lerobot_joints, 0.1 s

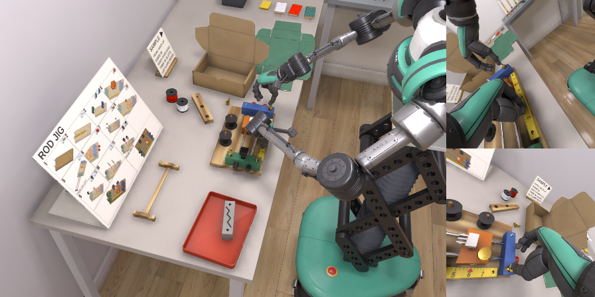R joints 32 34 -58 106 7 -87 80, 459 -131 94, -1 0 -100, 92 -40 0, 30, tips 15 24 124, 24 69 125, 6 69 125, -10 40 65, -21 40 59. L joints 46 33 -71 82 86 -54 -58, 427 40 45, 0 0 -100, 1 100 0, 0, tips 12 -42 125, 17 -51 126, 6 -43 70, -10 -41 62, -21 -40 56. Torso joints 379. Base. Camera 336 1060 1157, 15 -65 -75, -97 -23 1
{"right_j1.pos": 31.7, "right_j2.pos": 34.1, "right_j3.pos": -58.0, "right_j4.pos": 106.1, "right_j5.pos": 7.2, "right_j6.pos": -87.2, "right_j7.pos": 79.5, "right_grip.pos": 31, "right_thumb_x.pos": 14.9, "right_thumb_y.pos": 24.2, "right_thumb_z.pos": 124.1, "right_index_x.pos": 23.5, "right_index_y.pos": 68.6, "right_index_z.pos": 125.1, "right_middle_x.pos": 6.2, "right_middle_y.pos": 69.1, "right_middle_z.pos": 125.3, "right_ring_x.pos": -9.7, "right_ring_y.pos": 40.2, "right_ring_z.pos": 65.4, "right_little_x.pos": -21.5, "right_little_y.pos": 39.5, "right_little_z.pos": 59.4, "left_j1.pos": 46.3, "left_j2.pos": 33.1, "left_j3.pos": -70.8, "left_j4.pos": 81.8, "left_j5.pos": 86.2, "left_j6.pos": -53.5, "left_j7.pos": -58.0, "left_grip.pos": 0, "left_thumb_x.pos": 12.0, "left_thumb_y.pos": -41.5, "left_thumb_z.pos": 124.6, "left_index_x.pos": 17.0, "left_index_y.pos": -51.2, "left_index_z.pos": 125.6, "left_middle_x.pos": 6.3, "left_middle_y.pos": -43.5, "left_middle_z.pos": 69.8, "left_ring_x.pos": -9.7, "left_ring_y.pos": -41.2, "left_ring_z.pos": 62.5, "left_little_x.pos": -21.0, "left_little_y.pos": -40.0, "left_little_z.pos": 56.1, "t1.pos": 378.5, "forward.pos": 0.0, "left.pos": 0.0, "turn_left.pos": 0.0}

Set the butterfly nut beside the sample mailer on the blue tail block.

{"right_j1.pos": 35.2, "right_j2.pos": 32.7, "right_j3.pos": -56.6, "right_j4.pos": 97.1, "right_j5.pos": 10.5, "right_j6.pos": -79.6, "right_j7.pos": 72.9, "right_grip.pos": 31, "right_thumb_x.pos": 14.5, "right_thumb_y.pos": 23.6, "right_thumb_z.pos": 124.4, "right_index_x.pos": 23.5, "right_index_y.pos": 68.8, "right_index_z.pos": 125.1, "right_middle_x.pos": 6.1, "right_middle_y.pos": 69.5, "right_middle_z.pos": 125.4, "right_ring_x.pos": -9.7, "right_ring_y.pos": 40.6, "right_ring_z.pos": 65.9, "right_little_x.pos": -21.3, "right_little_y.pos": 39.6, "right_little_z.pos": 59.5, "left_j1.pos": 46.2, "left_j2.pos": 33.1, "left_j3.pos": -70.8, "left_j4.pos": 81.7, "left_j5.pos": 86.3, "left_j6.pos": -53.5, "left_j7.pos": -58.1, "left_grip.pos": 0, "left_thumb_x.pos": 15.0, "left_thumb_y.pos": -44.1, "left_thumb_z.pos": 123.6, "left_index_x.pos": 18.1, "left_index_y.pos": -48.3, "left_index_z.pos": 124.6, "left_middle_x.pos": 6.3, "left_middle_y.pos": -43.5, "left_middle_z.pos": 70.4, "left_ring_x.pos": -9.9, "left_ring_y.pos": -41.2, "left_ring_z.pos": 62.2, "left_little_x.pos": -21.0, "left_little_y.pos": -40.0, "left_little_z.pos": 57.1, "t1.pos": 378.5, "forward.pos": 0.0, "left.pos": 0.0, "turn_left.pos": 0.0}
